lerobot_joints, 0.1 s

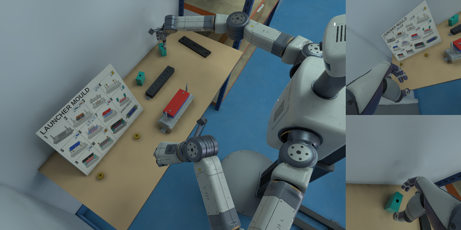R joints 85 25 -101 34 65 -60 66, 784 -380 85, -1 0 -100, 71 -70 -1, 70, tips 15 4 125, 24 89 126, 6 89 126, -10 40 66, -22 39 60. L joints 73 81 -56 133 69 -84 55, 449 320 243, -1 0 -100, -100 -9 1, 23, tips 14 -28 125, 24 -65 125, 6 -66 126, -10 -40 66, -22 -39 60. Torso joints 668. Base. Camera 324 591 1045, 19 -48 -86, -93 -37 0
{"right_j1.pos": 85.4, "right_j2.pos": 24.5, "right_j3.pos": -101.5, "right_j4.pos": 34.1, "right_j5.pos": 65.1, "right_j6.pos": -60.1, "right_j7.pos": 65.9, "right_grip.pos": 73, "right_thumb_x.pos": 14.9, "right_thumb_y.pos": 4.0, "right_thumb_z.pos": 124.6, "right_index_x.pos": 23.6, "right_index_y.pos": 89.2, "right_index_z.pos": 125.6, "right_middle_x.pos": 6.4, "right_middle_y.pos": 89.3, "right_middle_z.pos": 125.7, "right_ring_x.pos": -10.0, "right_ring_y.pos": 40.3, "right_ring_z.pos": 66.2, "right_little_x.pos": -21.6, "right_little_y.pos": 38.6, "right_little_z.pos": 59.5, "left_j1.pos": 72.6, "left_j2.pos": 80.8, "left_j3.pos": -56.0, "left_j4.pos": 132.8, "left_j5.pos": 69.1, "left_j6.pos": -83.5, "left_j7.pos": 55.3, "left_grip.pos": 24, "left_thumb_x.pos": 14.5, "left_thumb_y.pos": -27.8, "left_thumb_z.pos": 124.6, "left_index_x.pos": 23.7, "left_index_y.pos": -65.0, "left_index_z.pos": 125.0, "left_middle_x.pos": 5.9, "left_middle_y.pos": -65.9, "left_middle_z.pos": 125.7, "left_ring_x.pos": -10.0, "left_ring_y.pos": -39.9, "left_ring_z.pos": 66.0, "left_little_x.pos": -21.5, "left_little_y.pos": -39.1, "left_little_z.pos": 59.5, "t1.pos": 668.0, "forward.pos": 0.0, "left.pos": 0.0, "turn_left.pos": 0.0}

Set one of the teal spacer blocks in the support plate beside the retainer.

{"right_j1.pos": 83.5, "right_j2.pos": 23.5, "right_j3.pos": -101.1, "right_j4.pos": 32.0, "right_j5.pos": 64.7, "right_j6.pos": -58.4, "right_j7.pos": 65.8, "right_grip.pos": 73, "right_thumb_x.pos": 15.0, "right_thumb_y.pos": 3.7, "right_thumb_z.pos": 124.6, "right_index_x.pos": 23.6, "right_index_y.pos": 89.4, "right_index_z.pos": 125.6, "right_middle_x.pos": 6.4, "right_middle_y.pos": 89.4, "right_middle_z.pos": 125.7, "right_ring_x.pos": -10.0, "right_ring_y.pos": 40.3, "right_ring_z.pos": 65.8, "right_little_x.pos": -21.4, "right_little_y.pos": 38.6, "right_little_z.pos": 59.5, "left_j1.pos": 72.6, "left_j2.pos": 80.7, "left_j3.pos": -56.0, "left_j4.pos": 132.8, "left_j5.pos": 69.1, "left_j6.pos": -83.6, "left_j7.pos": 55.3, "left_grip.pos": 24, "left_thumb_x.pos": 14.6, "left_thumb_y.pos": -27.3, "left_thumb_z.pos": 123.8, "left_index_x.pos": 23.8, "left_index_y.pos": -65.0, "left_index_z.pos": 125.0, "left_middle_x.pos": 5.9, "left_middle_y.pos": -66.3, "left_middle_z.pos": 124.9, "left_ring_x.pos": -10.0, "left_ring_y.pos": -39.9, "left_ring_z.pos": 65.8, "left_little_x.pos": -21.1, "left_little_y.pos": -39.2, "left_little_z.pos": 58.9, "t1.pos": 667.9, "forward.pos": 0.0, "left.pos": 0.0, "turn_left.pos": 0.0}
